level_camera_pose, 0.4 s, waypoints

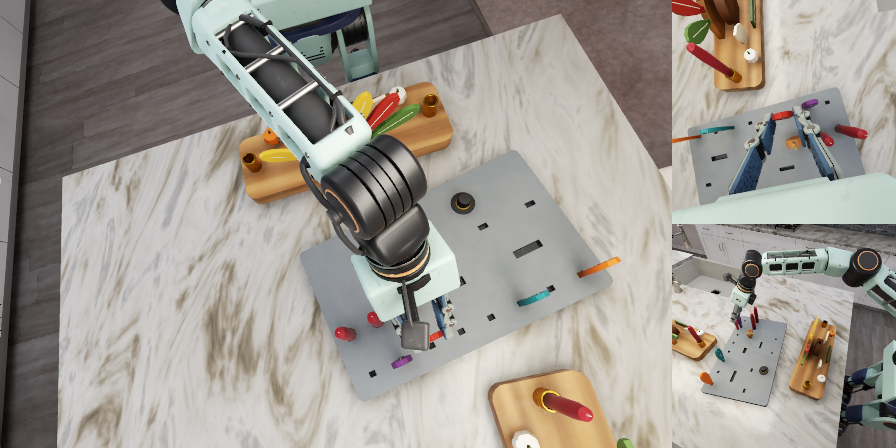R 33 536 17, 19 90 -39, -92 2 -40, 33. Camera 700, -17 94 31, 98 17 0
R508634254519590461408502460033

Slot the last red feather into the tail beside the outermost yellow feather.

R495623270529589464408515464028
